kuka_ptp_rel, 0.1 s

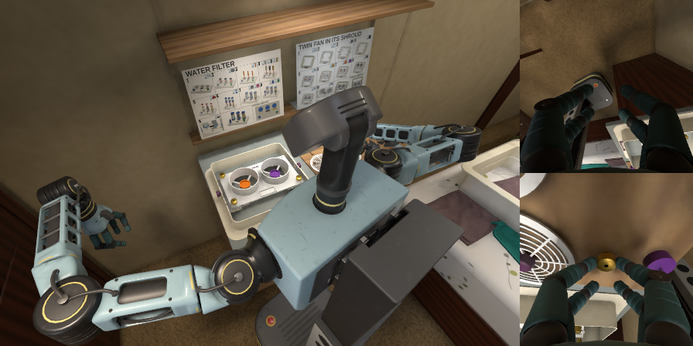R joints 84 111 -103 123 -78 69 7, 289 -391 36, 1 34 -94, -100 3 0, 21, tips 19 -19 131, 19 18 132, -19 18 131, -19 -18 131. L joints 120 73 -117 83 -72 96 -22, 453 444 178, -9 -15 -98, 86 -50 0, 33, tips 18 25 131, 19 -25 131, -19 -25 131, -19 25 131. Torso joints 649. Base. Camera -133 283 828, 59 -37 -72, -58 -81 -6

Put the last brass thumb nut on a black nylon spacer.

R: PTP_REL {A1 -0.01, A2 -0.04, A3 0.00, A4 -0.05, A5 0.02, A6 0.00, A7 -0.02}
R: GRIP(5.6)
R: SET_index({index_x 0.0, index_y -3.5, index_z -1.8})
R: SET_middle({middle_x 0.0, middle_y -2.1, middle_z -1.0})
R: SET_ring({ring_x 0.0, ring_y 1.4, ring_z -1.0})
L: PTP_REL {A1 -0.02, A2 -0.05, A3 0.00, A4 -0.03, A5 0.01, A6 -0.01, A7 0.01}
L: GRIP(32.6)
